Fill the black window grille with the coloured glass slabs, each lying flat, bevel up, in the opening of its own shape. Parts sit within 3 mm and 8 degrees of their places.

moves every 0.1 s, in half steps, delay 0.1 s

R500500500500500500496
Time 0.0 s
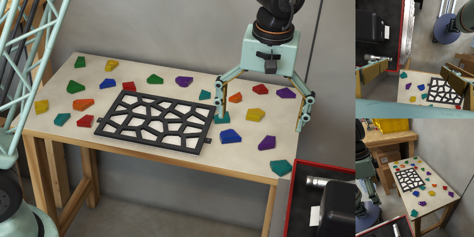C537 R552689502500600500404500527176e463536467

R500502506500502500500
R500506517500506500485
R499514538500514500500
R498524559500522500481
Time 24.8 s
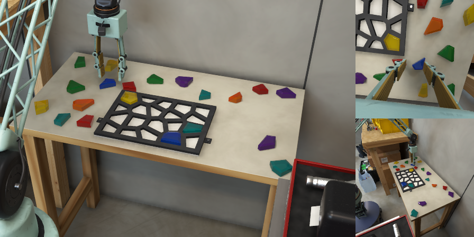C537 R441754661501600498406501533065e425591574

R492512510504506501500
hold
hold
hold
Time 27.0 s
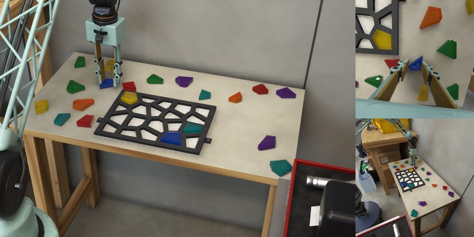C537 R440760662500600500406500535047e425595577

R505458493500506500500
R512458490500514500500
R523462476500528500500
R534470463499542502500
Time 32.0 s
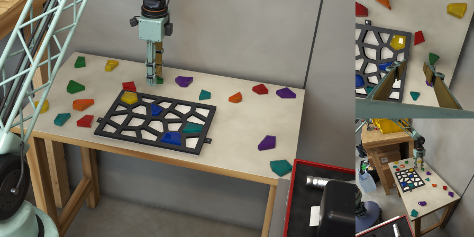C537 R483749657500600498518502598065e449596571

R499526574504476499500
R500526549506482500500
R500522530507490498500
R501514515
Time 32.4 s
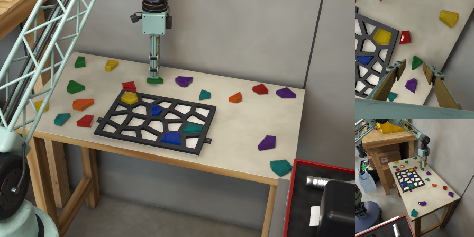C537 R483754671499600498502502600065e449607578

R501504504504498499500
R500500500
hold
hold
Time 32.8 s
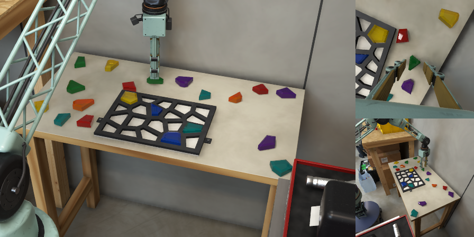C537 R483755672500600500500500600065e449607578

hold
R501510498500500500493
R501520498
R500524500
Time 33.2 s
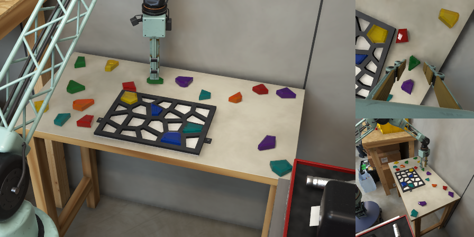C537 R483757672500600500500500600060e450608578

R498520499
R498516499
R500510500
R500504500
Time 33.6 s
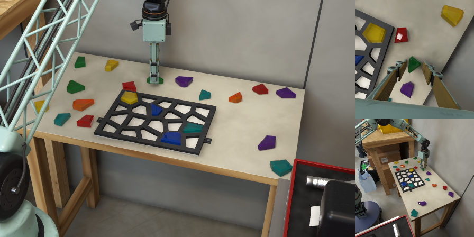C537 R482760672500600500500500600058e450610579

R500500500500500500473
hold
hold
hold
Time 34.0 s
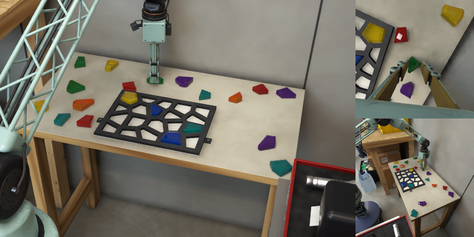C537 R482760672500600500500500600045e450610579

hold
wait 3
R500486500
R501472498
R501460490
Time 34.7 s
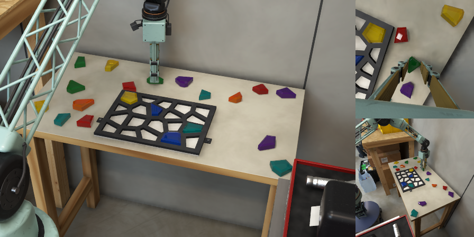C537 R482759672500600500500500600044e449608578

R506458479
R514460456
R520466433499498502500
R526476409497496501500
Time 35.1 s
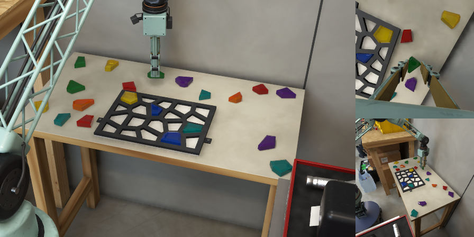C537 R484750665500600501500499600044e450597571

R530482392
R531492384496498501500
R532498380496496501500
R532508382
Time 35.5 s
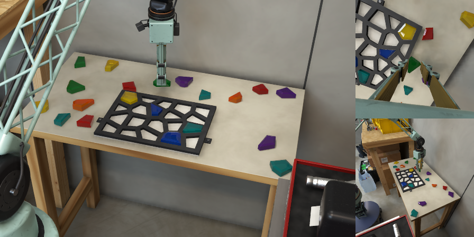C537 R491747641500600502497498600044e455582558

R530516386496498501500
R527524401496496501500
R521526423
R514524448
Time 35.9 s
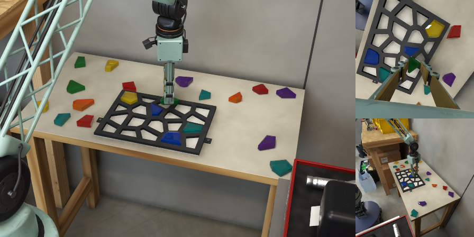C537 R497751618500600502495498600044e461576549

R509520469
R505512487
hold
hold
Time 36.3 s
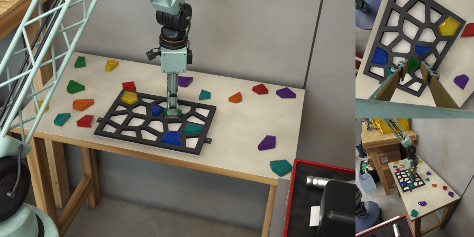C537 R499755612500600500495500600044e463577549

hold
hold
R499504502
R497508501
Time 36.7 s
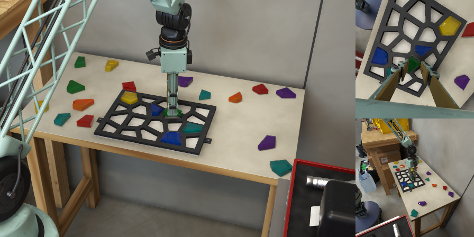C537 R499755612500600500495500600044e463578549

R498510499
R500510500
R500510500
R500510500
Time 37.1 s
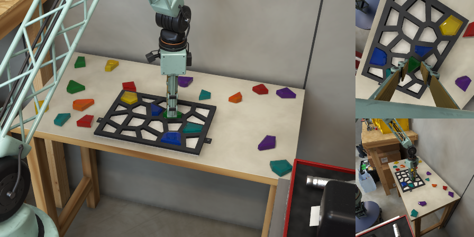C537 R499758612500600500495500600044e463579550

R501508498
R500506500500500500510
R500504500500500500506
hold
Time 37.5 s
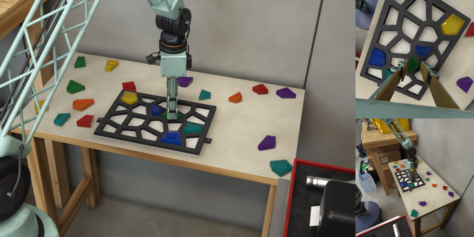C537 R499759612500600500495500600044e464580551

R500500500
hold
hold
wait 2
R500486500
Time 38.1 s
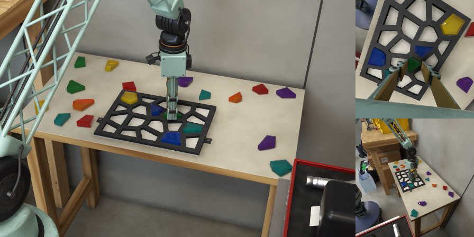C537 R499759612500600500495500600051e464580551

R502470501
R506460506500504500500
R514460515500508500505
R528468529500516500500
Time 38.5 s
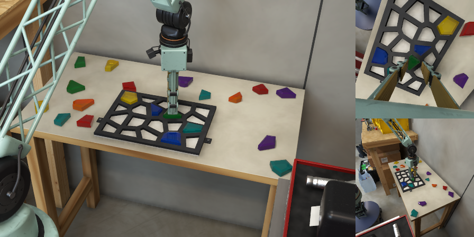C537 R500751614500600501498499600051e462576548

R542480543499526502510
R559496561499536502500
R569502574500542500505
R574506578501546498500
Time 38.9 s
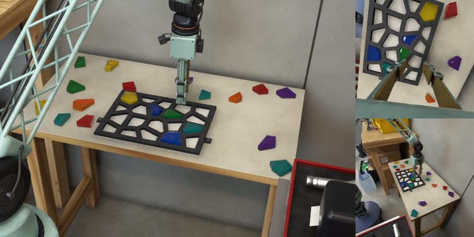C537 R512748626499600499523501597066e468584553

R574510578501544496500
R565520568503538497500
R551528552503530497500
R534526536503520497500
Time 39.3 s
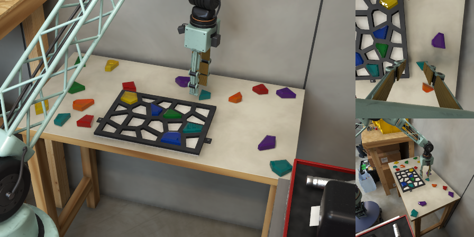C537 R526752641499600498550502587066e475600560

R520522522505512498500
R509514510505506498500
R503504503503502497500
hold
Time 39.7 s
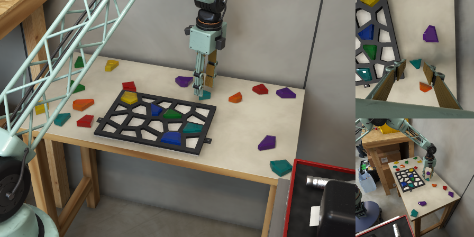C537 R529755644499600499555501583066e477603562

R498500499
hold
hold
R500510500500500500493
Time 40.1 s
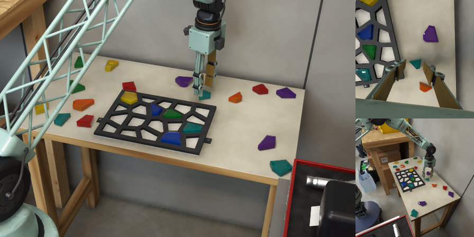C537 R528755644500600500555500583066e477603562

R500520500
R500524500
R498520499
R500514500
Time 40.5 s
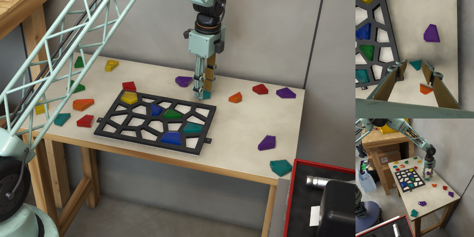C537 R528759643500600500555500583059e477605563

R500510500
hold
hold
hold
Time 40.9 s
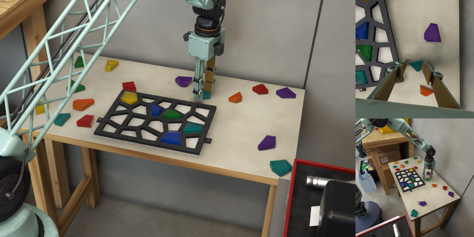C537 R528760643500600500555500583059e478606563

R500500500500500500473
hold
hold
hold
hold
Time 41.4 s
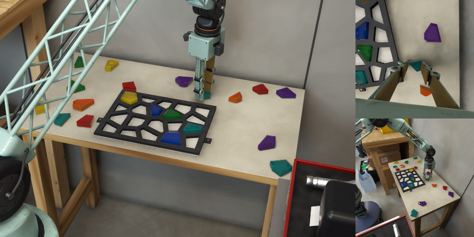C537 R528761643500600500555500583046e478606563

hold
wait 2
R500486500
R498470499
R489458496
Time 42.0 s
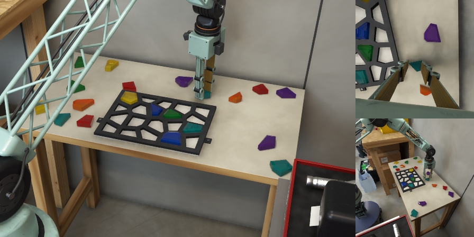C537 R528757643500600500555500583046e477604562

R477458494
R453462488
R431470479
R405478470
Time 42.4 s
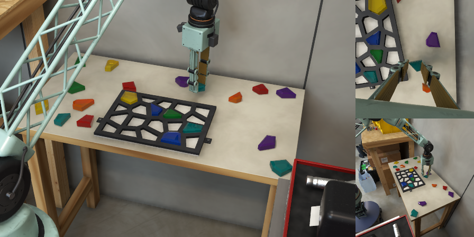C537 R518750641501600501555499583046e470593559

R385484465497502501500
R377490462
R377496462
R379500463
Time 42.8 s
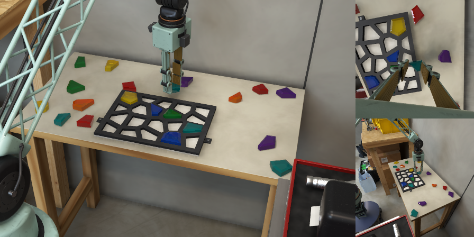C537 R492747632502600501556498583046e455580556

R379502465496502505500
R377508464
R381516464
R398524470499500504500
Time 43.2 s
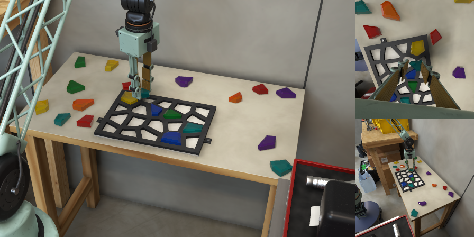C537 R466749624502600501557499582046e440572554

R419526477499502504500
R446526485
R469522491
R487514495
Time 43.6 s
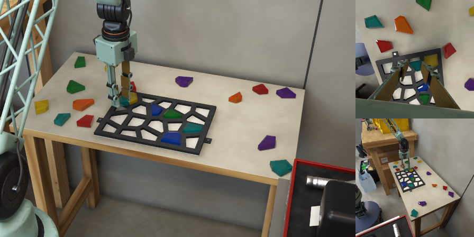C537 R453754620501600500558499582046e434572556

hold
hold
hold
hold
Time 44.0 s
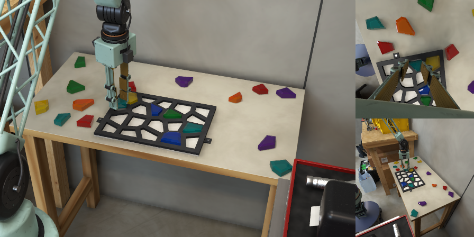C537 R452755620500600500558500582046e434573557

hold
R499504502
R499510502
R499512502
R500510500
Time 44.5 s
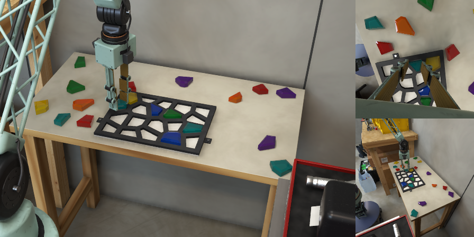C537 R452757621500600500558500582046e434574558

R500508500
R500508500
R500508500
R500506500500500500510
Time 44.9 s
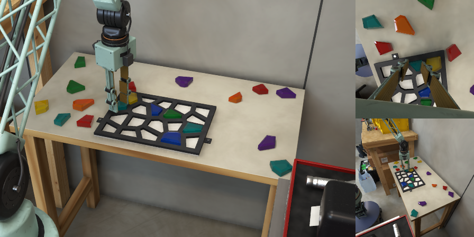C537 R452759620500600500558500582046e435575559

R500502500500500500506
hold
hold
hold
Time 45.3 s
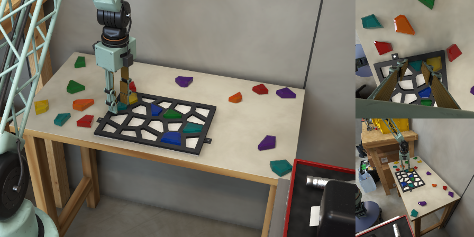C537 R452759620500600500558500582052e435575559

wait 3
R500486500
R497470501
R489460500500494500500
R478460503500486500507
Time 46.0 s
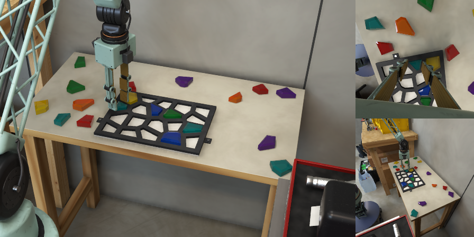C537 R451753621500600500556500583052e433572556

R457470508500472500500
R436480513500460500513
R409496516498446499500
R394506517498436499506
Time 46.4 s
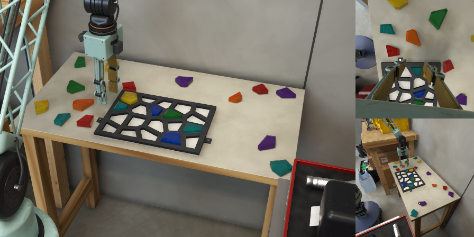C537 R438749623500600500529500596066e424569555

R403518516499442502500
R425524513499454502500
R452524510501468503500
R470520506501482503500
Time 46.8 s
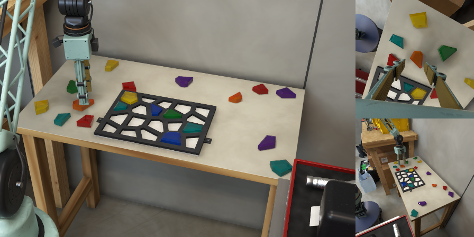C537 R420753626502600500493500600072e413571560

R489512500501492504500
R496506501
hold
hold
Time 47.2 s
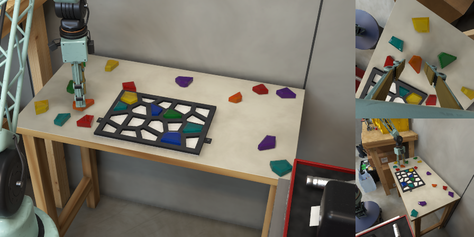C537 R419755626500600500489500599072e412572561

R500510500500500500493
R500518500
R500522500
R500518500
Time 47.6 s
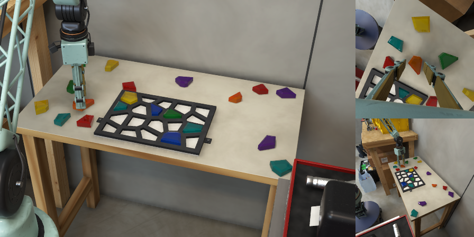C537 R419758626500600500489500599065e413574562

R500514500
R500510500
hold
R500502500
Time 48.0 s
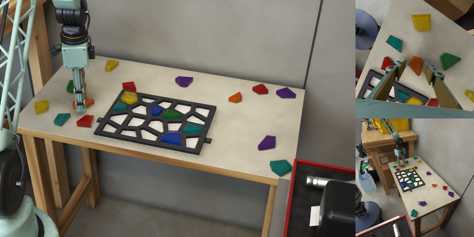C537 R419760626500600500489500599065e413576564

R500500500500500500473
hold
R500500500
hold
hold
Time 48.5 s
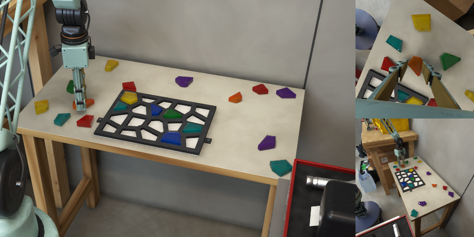C537 R419760626500600500489500599052e413576564

hold
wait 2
R500486500
R501472498500502500500
R508460494500508500500
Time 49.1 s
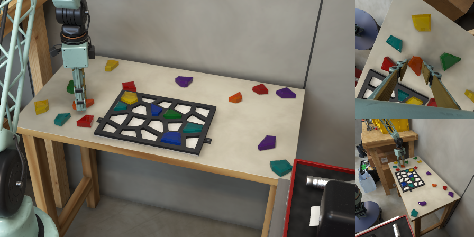C537 R419759626500600500489500599052e413574562

R520458492500514500500
R540460483500526500500
R561468473500542500500
R584476462499556502500
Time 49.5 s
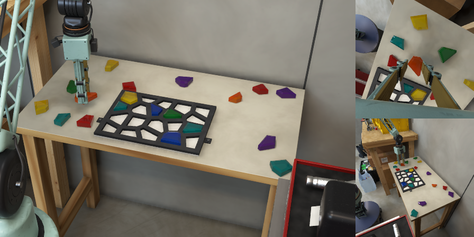C537 R425750623500600501505499600052e418568555

R601484455498566499500
R608492454498572499500
R606498453498574499500
R606500453497572497500
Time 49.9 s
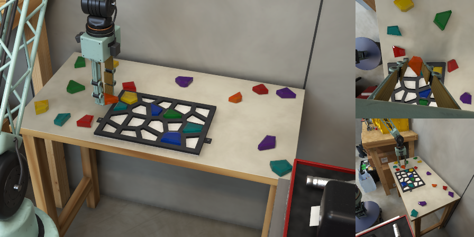C537 R447747614498600501554500584052e433565549

R606500453497572497500
R606508453497572497500
R604518454497570497500
R589526460498560495500
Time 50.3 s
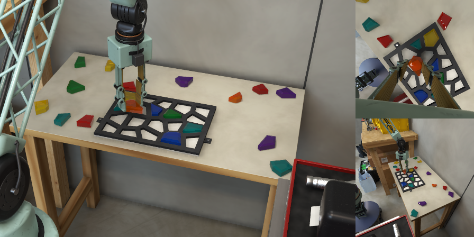C537 R470748604498600501590502543052e448565544

R571526468499548496500
R546524478499532496500
R526520486499518497500
R510512495499508497500
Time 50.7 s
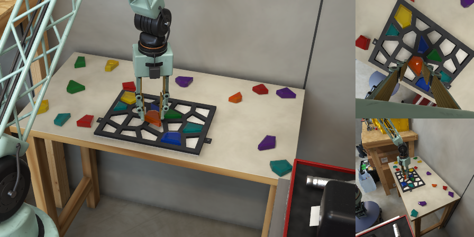C537 R484754597499600501599501512052e456568543

R502504501499502497500
hold
hold
hold
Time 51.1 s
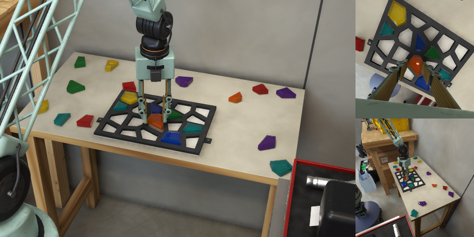C537 R485755597500600500600500509052e456569544

R500502500
R502508501
R502510501
R500510500
